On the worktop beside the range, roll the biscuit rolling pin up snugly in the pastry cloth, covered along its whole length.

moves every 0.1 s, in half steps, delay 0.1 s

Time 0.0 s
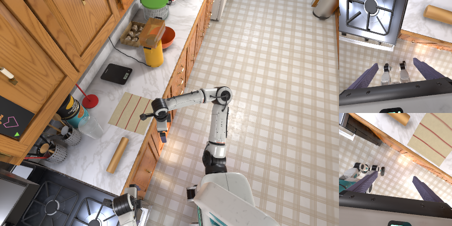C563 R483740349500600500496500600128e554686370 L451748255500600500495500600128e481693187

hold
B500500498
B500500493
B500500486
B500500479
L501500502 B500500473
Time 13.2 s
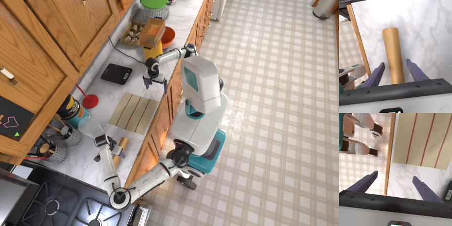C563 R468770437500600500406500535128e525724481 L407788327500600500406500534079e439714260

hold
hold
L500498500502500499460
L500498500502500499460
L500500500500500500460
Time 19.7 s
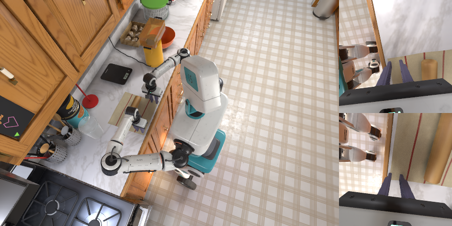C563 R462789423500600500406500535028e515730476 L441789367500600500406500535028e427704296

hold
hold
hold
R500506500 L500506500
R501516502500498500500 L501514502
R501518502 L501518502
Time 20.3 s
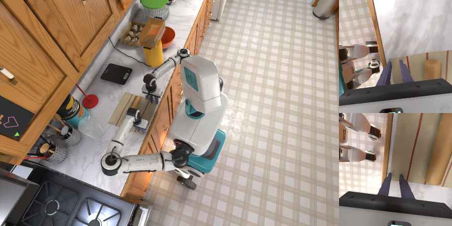C563 R462791424500600500406500535028e515731476 L441791367500600500406500535028e427705296

R500514500 L501512502
L500510500
hold
R500510500
L500508500
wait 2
R498508501498500501493 L500508500500500500493
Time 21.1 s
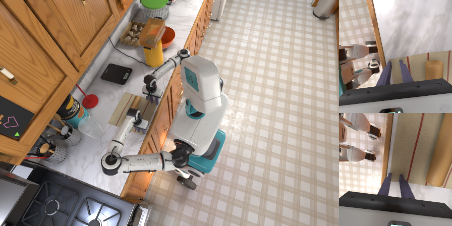C563 R462792424500600500406500534028e515731476 L441792367500600500406500535028e427706296

R496508501 L496508501
R494506502500500500490 L494506502500500500490
R492506503500500500494 L492506503
R493508504500500500492 L492506503500500500490
R493506504 L492506503
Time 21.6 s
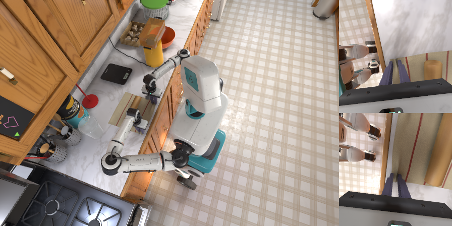C563 R461792424500600500406500534011e515731476 L440792368500600500406500535011e427706296

R491506505500500500495 L491506503500500500495
R489508506500500500495 L489508504500500500495
R492508503 L492508503
L494508502
R496506501
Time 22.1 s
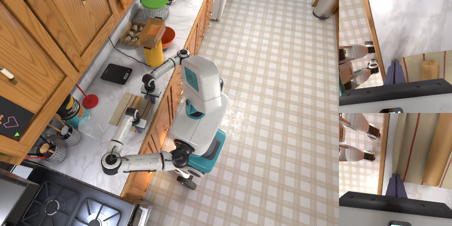C563 R459792425500600500406500534003e515731475 L439792369500600500406500535003e426706297

hold
hold
hold
R493494504 L494496500
R487480506500502500500 L486480503
R477460508 L475460508500500500495
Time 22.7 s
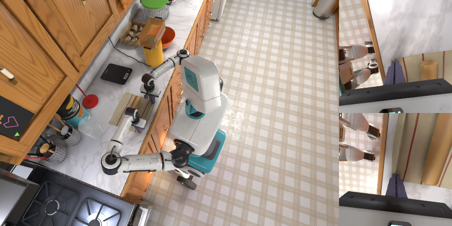C563 R458790425500600500406500534003e514730475 L437790369500600500406500535002e427705296

R468444513 L468444513
R459442516 L461442515
R453448518 L453448518
R446454520502500499500 L446456520
R442462523 L440462522
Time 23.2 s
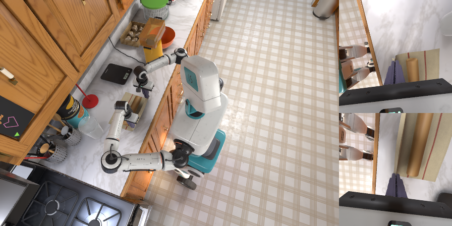C563 R446775430500600500406500535003e508723470 L426775373500600500406500535002e428702298

R439476525 L439474525
R437488525 L437488525e499498530
R437504525 L438506523e498504532
R441520524 L442518521e496512531
R451530518 L451528518
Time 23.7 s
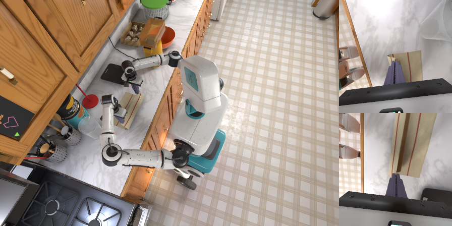C563 R429774436501600500406501535003e498721460 L409774379501600500406501535002e427703307

R463532514 L463532514
R476526510 L476526510
R485518507501500502518 L485516505501498502518
R492510503 L492508503
L498504501500500500500
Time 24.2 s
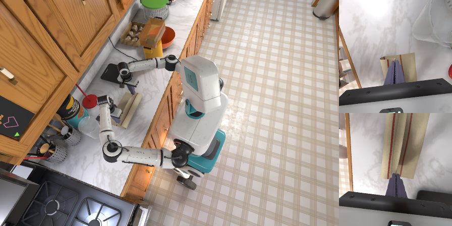C563 R423779438500600500406500535003e495723456 L402779382500600500406500534002e426706311

hold
hold
hold
hold
hold
